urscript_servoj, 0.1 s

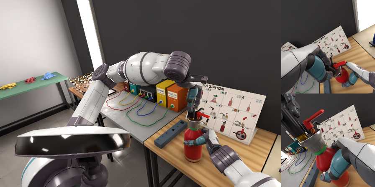R joints 114 58 -77 127 55 -35 105, 687 -4 989, 0 86 -50, 100 1 1, 85, tips 22 5 153, 30 109 154, 6 111 155. L joints 157 30 -84 108 85 -100 86, 670 -5 1191, -1 0 -100, -98 -18 1, 22, tips 22 -34 153, 30 -75 154, 6 -79 154. Torso joints 283. Base. Camera 117 -340 1577, 55 72 -43, 76 -65 -11
servoj([1.9864, 1.0173, -1.3444, 2.2190, 0.9647, -0.6033, 1.8260]) # right
rq_move(73) # right
set_thumb([0.022, 0.005, 0.153]) # right
set_index([0.030, 0.109, 0.154]) # right
set_middle([0.006, 0.111, 0.155]) # right
servoj([2.7337, 0.5181, -1.4732, 1.8836, 1.4827, -1.7539, 1.5023]) # left
rq_move(207) # left
set_thumb([0.022, -0.034, 0.153]) # left
set_index([0.030, -0.075, 0.154]) # left
set_middle([0.006, -0.079, 0.154]) # left
set_torso([0.283])
set_base([0.000, 0.000, 0.0000])

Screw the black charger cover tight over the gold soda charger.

servoj([1.9856, 1.0181, -1.3447, 2.2186, 0.9665, -0.6010, 1.8254]) # right
rq_move(104) # right
set_thumb([0.023, 0.036, 0.151]) # right
set_index([0.029, 0.091, 0.154]) # right
set_middle([0.007, 0.099, 0.154]) # right
servoj([2.6474, 0.6138, -1.3809, 1.9066, 1.5221, -1.5345, 1.0475]) # left
rq_move(240) # left
set_thumb([0.024, -0.054, 0.148]) # left
set_index([0.030, -0.063, 0.150]) # left
set_middle([0.006, -0.072, 0.152]) # left
